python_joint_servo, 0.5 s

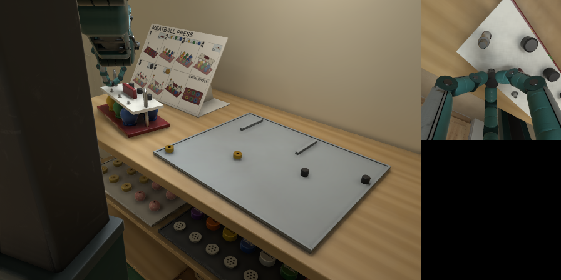R joints -31 54 54 27 -77 139, 577 360 123, 0 2 -100, -29 -96 -2, 13, tips 0 -14 151, 14 8 151, -12 7 152. Torso joints 701. Base. Camera -317 -308 468, 84 28 -47, 33 -94 3
arm.servo_j([-0.545, 0.946, 0.944, 0.468, -1.344, 2.433])
arm.gripper.move(0.013)
arm.move_thumb(0.000, -0.014, 0.151)
arm.move_index(0.014, 0.008, 0.151)
arm.move_middle(-0.012, 0.007, 0.152)
torso.move(0.701)
base.move(0.000, 0.000, 0.000)

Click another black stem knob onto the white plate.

arm.servo_j([-0.543, 0.932, 0.915, 0.478, -1.302, 2.410])
arm.gripper.move(0.018)
arm.move_thumb(0.000, 0.010, 0.136)
arm.move_index(-0.017, -0.010, 0.127)
arm.move_middle(0.019, -0.011, 0.127)
